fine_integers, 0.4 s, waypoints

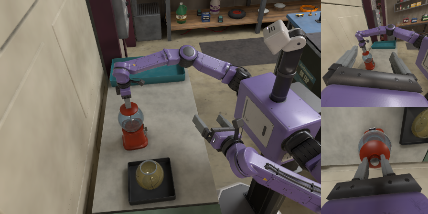R 625 -401 301, 0 0 -100, 13 99 0, 36. L 413 78 558, 7 -99 -7, -92 -4 -38, 94. Base. Camera 735 632 1222, -19 -70 -69, -95 32 -6
62457,-40106,30092,1972,31315,21,3577,41306,7784,55832,11054,-15291,14966,9400,0,0,0

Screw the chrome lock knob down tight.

62371,-40075,30105,-12946,28592,51,3577,41256,7774,55852,11052,-15293,14968,9400,-26,0,1
